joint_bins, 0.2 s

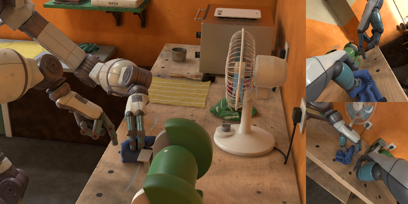R joints 118 71 -113 136 -140 66 -108, 568 -262 952, 0 -9 -100, 100 9 0, 0, tips 45 96 117, 40 136 149, 7 50 80. L joints 63 20 -49 97 70 -47 -27, 694 -177 914, 14 -45 -88, -26 84 -47, 13, tips 22 -41 152, 30 -74 154, 6 -75 154. Torso joints 478. Base. Camera 971 -1350 1614, -17 89 -42, 98 19 1

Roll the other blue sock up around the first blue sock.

128 128 128 128 128 128 128 0 128 128 128 128 128 128 128 128 128 121 131 131 130 135 136 118 0 128 128 128 128 128 128 128 128 128 128 128 128 128
